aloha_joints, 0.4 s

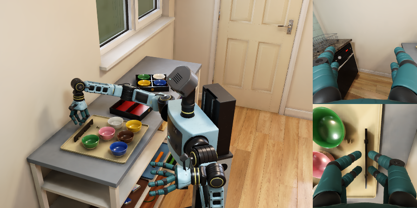R joints 81 60 -58 73 -96 106 -132, 534 -416 925, 7 11 -99, 80 -60 -1, 12, tips 19 -14 131, 19 14 131, -19 14 131, -19 -14 131. L joints 4 36 73 142 -85 88 -101, 343 379 1131, 94 -32 -7, -33 -93 -14, 112, tips 19 66 131, 19 -66 131, -19 -66 131, -19 66 131. Torso joints 563. Base. Camera 603 1221 1928, -27 -83 -49, -95 31 0
[0.061, 0.624, 1.282, 2.486, -1.478, 1.537, -1.763, 1.00, 0.019, 0.066, 0.131, 0.019, -0.066, 0.131, -0.019, -0.066, 0.131, -0.019, 0.066, 0.131, 1.407, 1.045, -1.014, 1.275, -1.682, 1.844, -2.301, 0.11, 0.019, -0.014, 0.131, 0.019, 0.014, 0.131, -0.019, 0.014, 0.131, -0.019, -0.014, 0.131, 0.563, 0.000, 0.000, 0.000]

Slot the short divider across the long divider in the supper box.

[0.062, 0.623, 1.282, 2.485, -1.477, 1.537, -1.764, 1.00, 0.019, 0.066, 0.131, 0.019, -0.066, 0.131, -0.019, -0.066, 0.131, -0.019, 0.066, 0.131, 1.403, 1.031, -1.019, 1.261, -1.693, 1.824, -2.305, 0.10, 0.019, -0.014, 0.131, 0.019, 0.014, 0.131, -0.019, 0.014, 0.131, -0.019, -0.014, 0.131, 0.563, 0.000, 0.000, 0.000]
